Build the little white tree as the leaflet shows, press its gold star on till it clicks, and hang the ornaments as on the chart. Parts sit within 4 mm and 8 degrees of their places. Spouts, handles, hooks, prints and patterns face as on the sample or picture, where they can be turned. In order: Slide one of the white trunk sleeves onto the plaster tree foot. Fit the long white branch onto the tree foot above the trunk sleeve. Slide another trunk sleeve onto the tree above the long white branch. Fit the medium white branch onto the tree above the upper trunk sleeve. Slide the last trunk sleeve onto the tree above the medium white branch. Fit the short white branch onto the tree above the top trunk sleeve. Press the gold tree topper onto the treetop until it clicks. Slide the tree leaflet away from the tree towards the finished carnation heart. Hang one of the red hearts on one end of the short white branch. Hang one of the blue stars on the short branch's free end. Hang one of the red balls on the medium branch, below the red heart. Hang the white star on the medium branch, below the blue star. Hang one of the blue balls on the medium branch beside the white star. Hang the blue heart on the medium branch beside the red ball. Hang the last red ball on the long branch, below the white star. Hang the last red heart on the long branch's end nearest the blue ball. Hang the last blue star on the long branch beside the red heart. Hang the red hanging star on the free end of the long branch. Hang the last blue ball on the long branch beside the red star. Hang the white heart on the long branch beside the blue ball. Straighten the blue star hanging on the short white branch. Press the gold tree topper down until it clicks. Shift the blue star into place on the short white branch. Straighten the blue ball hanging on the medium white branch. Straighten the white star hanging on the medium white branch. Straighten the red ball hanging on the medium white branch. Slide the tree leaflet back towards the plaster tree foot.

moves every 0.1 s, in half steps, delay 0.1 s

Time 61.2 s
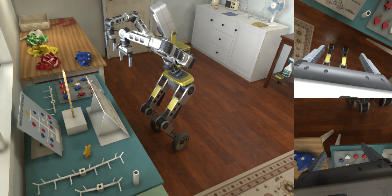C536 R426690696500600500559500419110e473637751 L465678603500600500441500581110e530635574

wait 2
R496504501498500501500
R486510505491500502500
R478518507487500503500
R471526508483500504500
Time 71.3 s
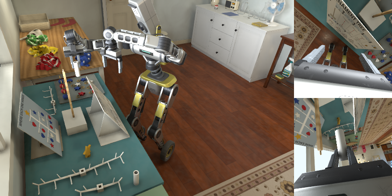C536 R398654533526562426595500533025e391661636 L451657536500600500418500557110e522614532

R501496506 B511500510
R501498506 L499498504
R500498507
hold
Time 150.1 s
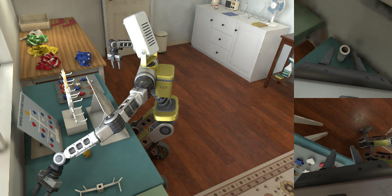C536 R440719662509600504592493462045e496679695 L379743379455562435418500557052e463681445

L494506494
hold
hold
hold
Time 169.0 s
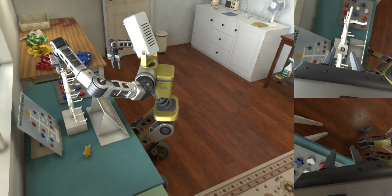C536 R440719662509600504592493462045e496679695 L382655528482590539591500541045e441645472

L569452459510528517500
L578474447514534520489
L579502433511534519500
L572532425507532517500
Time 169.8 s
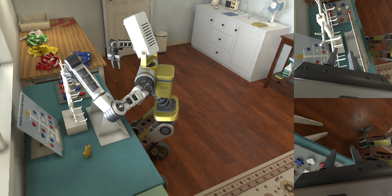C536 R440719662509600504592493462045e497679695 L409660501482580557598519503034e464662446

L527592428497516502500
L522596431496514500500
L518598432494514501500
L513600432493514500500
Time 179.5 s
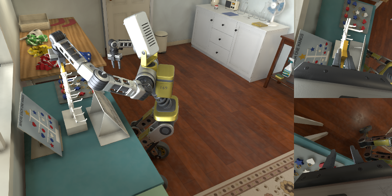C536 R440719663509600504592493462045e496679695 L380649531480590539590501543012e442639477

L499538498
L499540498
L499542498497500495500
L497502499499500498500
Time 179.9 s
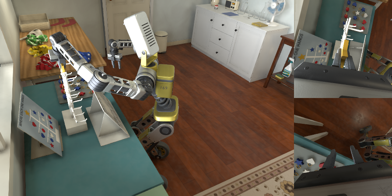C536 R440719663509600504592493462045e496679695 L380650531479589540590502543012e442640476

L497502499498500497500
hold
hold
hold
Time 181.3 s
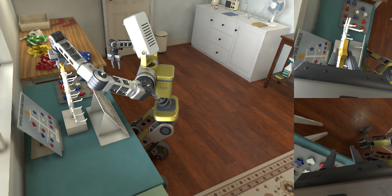C536 R440719662509600504592493462045e496679695 L380650531481590539590500543027e442639477

hold
L500500500
L502492496
L504480491
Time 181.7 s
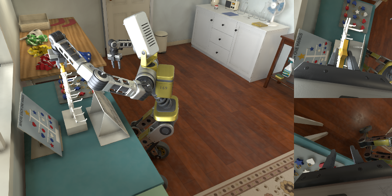C536 R440719662509600504592493462045e497679695 L380650531482590539590500543027e442639477

L507464484
L510450478
L515446466
L520452451499498503500
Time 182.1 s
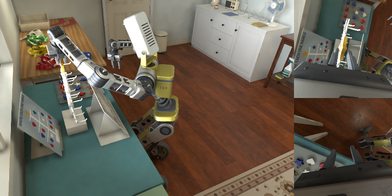C536 R440720662509600504592493462045e497679695 L382641527481590539590500543027e443636479

L521468448
L517484455499500498500
L512496472e513494490
L505500488
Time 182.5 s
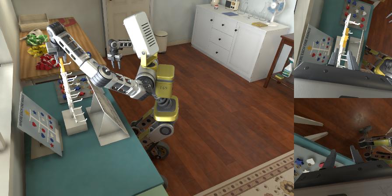C536 R440719662509600504592493462045e497679695 L386635517481590538590500544027e446634477

L502500496
hold
hold
B500500503
B500500513
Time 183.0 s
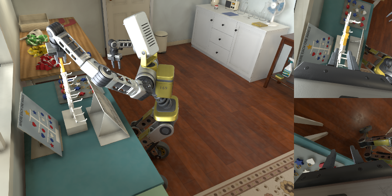C536 R440720662509600504592493462045e497679695 L386635516481590538590500544027e447633476

B500500527
R499500498 L501500497 B500500541
B500500552
R499500498 L501500497 B500500562
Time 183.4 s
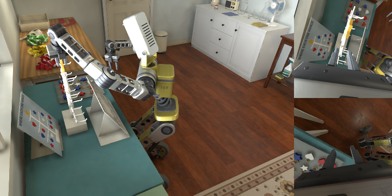C536 R433720657509600505595493469045e487679693 L390635507479591537587500550027e454633471

R499500498 B500500569
B500500574
B500500575
B500500574
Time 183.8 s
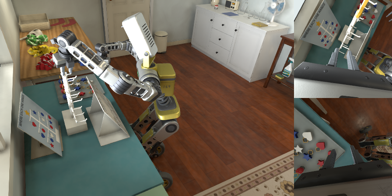C536 R416720638508600506599493488045e462679685 L404635483472590532575500566027e474633461

B500500570
B500500563
B500500554
B500500542
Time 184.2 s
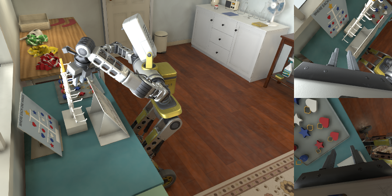C536 R403720616506599508599493509045e438679671 L424635461466590525560500580027e497633454

B500500529
R500500502 L498500502 B500500515
R500500504
L498500502
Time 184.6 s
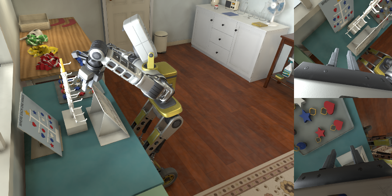C536 R399719605505599509598493519045e428679663 L434635453463590522552500586027e507633453

hold
hold
hold
R500496500 L500494500
R500482500e500482500 L500482500e500482500
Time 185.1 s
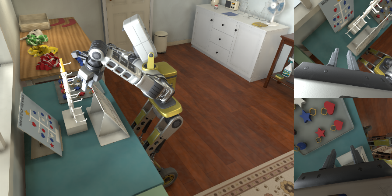C536 R399719606505600508598493519045e429679664 L434635453464591522552500586027e507633453

R500464500e500464500 L500466500e502466498
R500452500e500454500 L500452500e500454500
R500446500e498454498 L500446500e496450506
R500450500e498454498 L500450500e496452506
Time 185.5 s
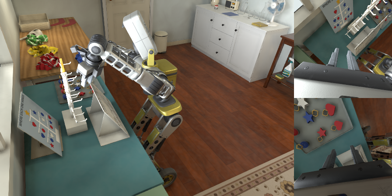C536 R399713606505600508598493519045e429673664 L434628453463590522552500586027e506627454

R500458500e500458500 L500458500e500458502
R500462500e500460500 L500462500e500460500
R500462500e500462500 L500462500e500462498
R500470500e502462502 L500468500e504466492
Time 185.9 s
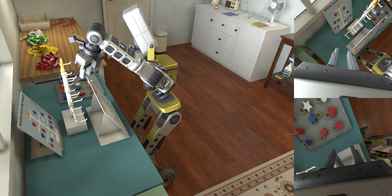C536 R399703605505600508598493519045e428663664 L434618453464591522552500586027e506617455

R500486500e502474502 Le506480490
hold
hold
hold
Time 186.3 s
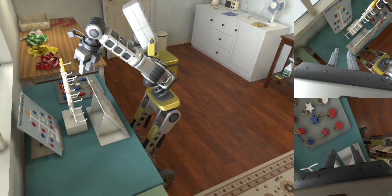C536 R399699606505600508598493519045e429658664 L434615453464591522552500586027e507613453

hold
R500498500 L500512510504502498500
L497532522508506496509
L494562536514512495500
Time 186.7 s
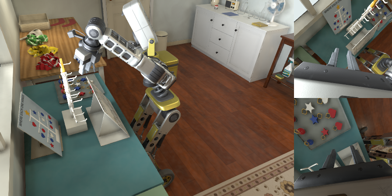C536 R399699606505600508598493519045e429658664 L434615454464590523552499585027e507613453

L494586550518516495500
L493600558522518493500
L493604562524520493500
L493606562524520493500
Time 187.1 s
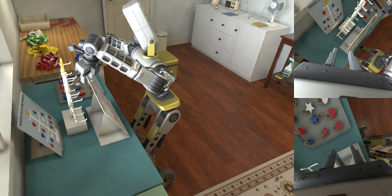C536 R399699606505600508598493519045e429658664 L433632464471588537561487578036e509623446

L493606562524520493500
L495604562526518493500
L493602564526518493500e486546489
L495602564526520493500
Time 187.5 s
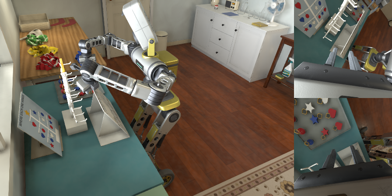C536 R399699606505600508598493519045e429658664 L431655477482581556570470565036e508635441

L495600568526520493500
L497594568526518493500
L497584566524516495500
L500562550518512497500
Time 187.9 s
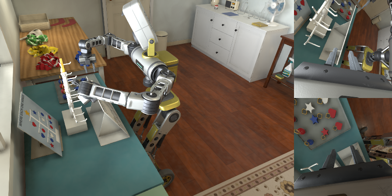C536 R399699606505600508598493519045e429658664 L430676492496569573576455547036e503646440

L501538532512508499500
L499516514
L500504504
L500500500500500500500
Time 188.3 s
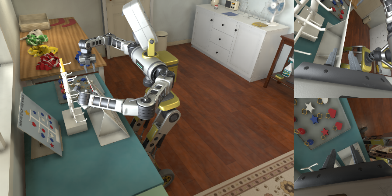C536 R399699606505600508598493519045e429658664 L430686499502561579578449537036e500653441

hold
hold
L500504506
L499508512
L501516524
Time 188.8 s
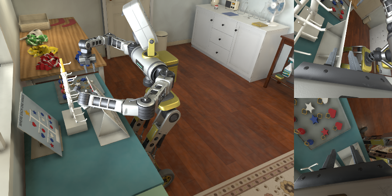C536 R399699606505600508598493519045e429658664 L430686500502561579578450537036e500653441

L501524532
L500528538
L500528538
L502526536
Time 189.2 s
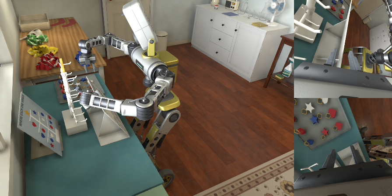C536 R399699606505600508598493519045e429658664 L430691506502561579578450537036e498654442

L501522530
L501516520
L499510512
L500504506
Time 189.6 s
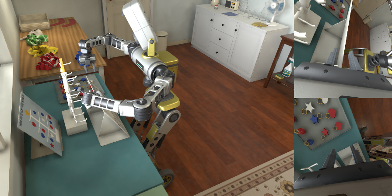C536 R399699606505600508598493519045e429658664 L430696513502561579578449537036e496656442

L500502502
hold
L500500500500500500494
hold
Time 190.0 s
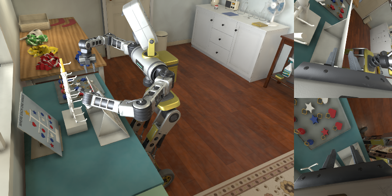C536 R399699606505600508598493519045e429658664 L430696513502561579578450537036e496657443

L500500500500500500494
hold
L500500500500500500494
hold
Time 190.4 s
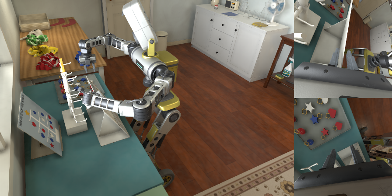C536 R399699606505600508598493519045e429658664 L430696513502561579578450537017e496657443

L500500500500500500494
hold
L500500500500500500497
hold
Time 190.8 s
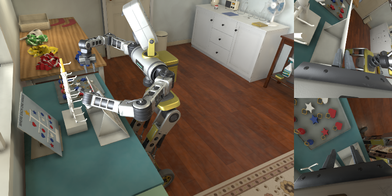C536 R399699606505600508598493519045e429658664 L430696514502561579578450537007e496657443

L500500500500500500497
hold
hold
hold
L502500496500500500497
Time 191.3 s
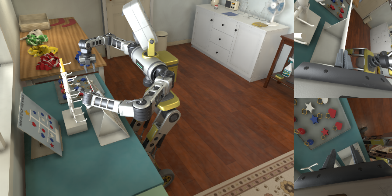C536 R399699606505600508598493519045e429658664 L430696513502561579578450537003e496656443

L504498492
L507498484
L511496476500500500504
L518496463
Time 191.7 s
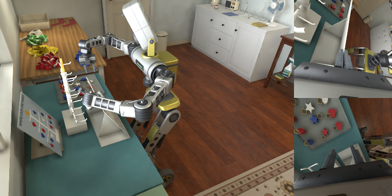C536 R399699606505600508598493519045e429658664 L431696511502561579578450537003e497656442

L524496451
L529496437
L533496429
L535498423
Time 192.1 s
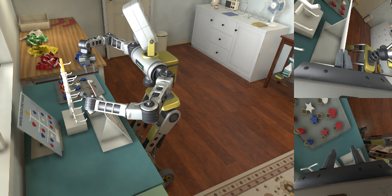C536 R399699606505600508598493519045e429658664 L437696500502562579578450538003e504656439

L538498420
L540498418
L540498418
L540500420
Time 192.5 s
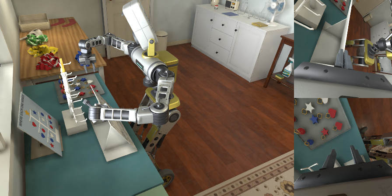C536 R399699606505600508598493519045e429658664 L445696482502562579578450537003e515657436

L540500420
L538500420e526496495
L538498418e522494499
L538498418e518496499
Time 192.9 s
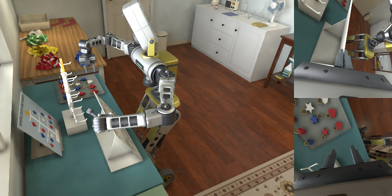C536 R399699606505600508598493519045e429658664 L453696465502562579578450537003e522657435

L540500420
L539500422
L537500422502498498500
L537500424502492498500
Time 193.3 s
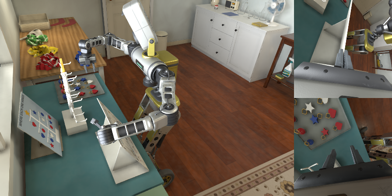C536 R399699606505600508598493519045e429658664 L462696447502561579578450537003e526656435

L535500427502488500500
L533498435500482500500
L528498445500478500500
L524498459500474500500
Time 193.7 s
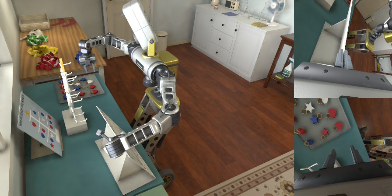C536 R399699606505600508598493519045e429658664 L469696432494561579574450545003e527657435

L519500471502472500500
L513500487502472500500
L506498496502474500500
L504498502502474500500
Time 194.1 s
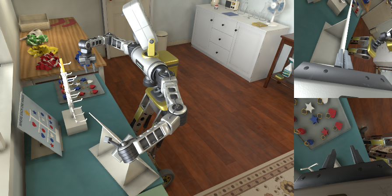C536 R399699606505600508598493519045e429658664 L473696427478561576563450559003e535657435

L504498502502472498500
L506500500502472500500
L506500498502472500500
L506498496500474500500
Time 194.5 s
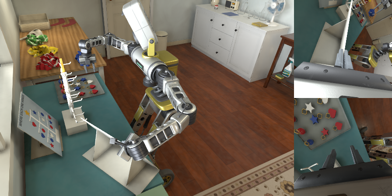C536 R399699606505600508598493519045e429658664 L474696427463561570550449570003e546657437

L508498494500474498500
L508498492500472498500
L508500492500472500500
L510500490500472500500
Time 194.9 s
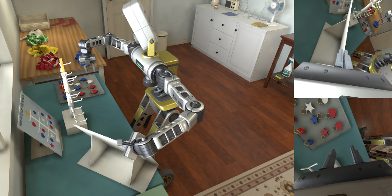C536 R399699606505600508598493519045e429658664 L475696426449561561534449579003e555656440

L510500490502474500500
L511498488502474498500
L509498488502474498500e533504517
L509500488500476500500e531504515
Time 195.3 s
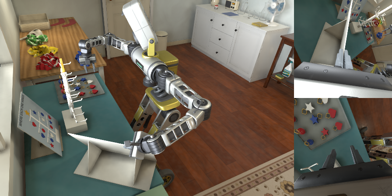C536 R399699606505600508598493519045e429658664 L477696424438561550518449584003e564656444

L509502488500480500500e527502513
L507502488500482500500e520500511
L506502490500484498500e518500509
L504502494500488498500e514500507
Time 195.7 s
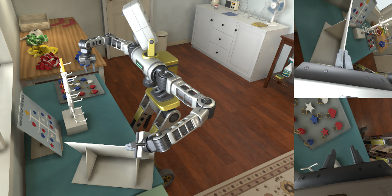C536 R399699606505600508598493519045e429659664 L479696421431561540506450586003e569657447

L504502494500490498500
L504502494502492498500
hold
L502502498500496498500
